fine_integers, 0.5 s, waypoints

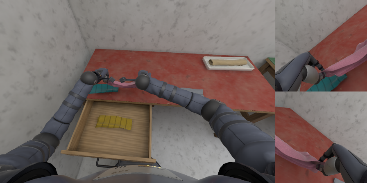R 598 -23 940, 21 -2 -98, 97 -9 21, 0, tips 15 36 125, 17 51 125, 7 45 63, -10 43 56, -22 42 51. L 615 201 940, 21 -2 -98, -97 8 -21, 0, tips 15 -36 125, 17 -53 126, 6 -45 63, -10 -43 56, -22 -42 51. Base. Head 0 54. Camera 123 0 1496, 58 0 -81, 0 -100 0
59794,-2312,94021,22034,20029,2187,0,1475,3602,12484,1699,5086,12550,661,4503,6273,-1017,4311,5598,-2177,4163,5119,61545,20129,94037,-20197,21982,-2343,0,1544,-3645,12477,1714,-5252,12587,647,-4483,6274,-1011,-4279,5621,-2189,-4160,5090,0,0,0,6,9485

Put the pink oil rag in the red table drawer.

43036,4089,87774,22357,20411,1533,0,1789,6430,11306,2203,2336,11122,665,4428,6285,-1071,4276,5535,-2100,4074,5190,44840,26584,87798,-20573,22402,-1517,0,1810,-6381,11315,2116,-2638,11292,648,-4434,6308,-1023,-4305,5611,-2148,-4147,5110,-7,0,2,-13,9478
